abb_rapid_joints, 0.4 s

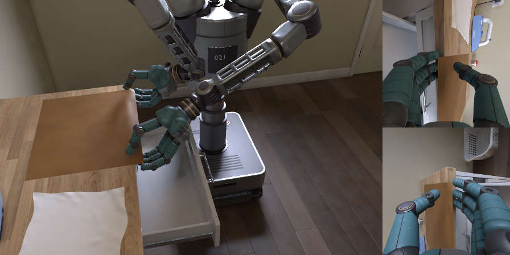R joints 18 65 6 131 -84 84 13, 262 -456 926, -39 -80 -46, 1 50 -87, 37, tips 0 -34 232, 37 31 235, 0 31 235, -37 35 235. L joints 8 93 43 87 3 -12 79, 698 -461 926, 30 -83 -48, 0 -50 86, 40, tips 0 36 232, 37 -32 234, 0 -32 234, -37 -38 235. Torso joints 228. Camera 1678 -430 1831, -76 13 -63, 19 98 -2
T_ROB_R: MoveAbsJ [18.2,64.7,5.5,131.4,-84.3,83.7,13.4], vmax, fine, tool0;
T_ROB_R: g_MoveTo 36.8;
T_ROB_R: Set_thumb [0.0,-34.0,231.7];
T_ROB_R: Set_index [36.8,31.1,234.6];
T_ROB_R: Set_middle [0.0,31.2,234.6];
T_ROB_R: Set_ring [-36.8,35.1,234.5];
T_ROB_L: MoveAbsJ [7.7,93.2,42.5,87.3,2.5,-12.0,78.9], vmax, fine, tool0;
T_ROB_L: g_MoveTo 40.2;
T_ROB_L: Set_thumb [0.0,36.4,231.6];
T_ROB_L: Set_index [36.8,-32.1,234.4];
T_ROB_L: Set_middle [0.0,-32.1,234.4];
T_ROB_L: Set_ring [-36.8,-37.8,234.5];
Set_torso [228.1];

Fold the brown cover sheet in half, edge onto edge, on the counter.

T_ROB_R: MoveAbsJ [17.9,65.2,5.6,131.2,-83.9,83.8,13.7], vmax, fine, tool0;
T_ROB_R: g_MoveTo 23.6;
T_ROB_R: Set_thumb [0.0,-26.3,231.7];
T_ROB_R: Set_index [36.9,23.2,234.7];
T_ROB_R: Set_middle [0.0,23.2,234.6];
T_ROB_R: Set_ring [-36.9,24.2,234.5];
T_ROB_L: MoveAbsJ [8.3,93.3,42.8,87.4,2.4,-11.6,78.9], vmax, fine, tool0;
T_ROB_L: g_MoveTo 25.0;
T_ROB_L: Set_thumb [0.0,27.6,231.5];
T_ROB_L: Set_index [36.9,-24.1,234.4];
T_ROB_L: Set_middle [0.0,-24.1,234.4];
T_ROB_L: Set_ring [-36.9,-37.7,234.0];
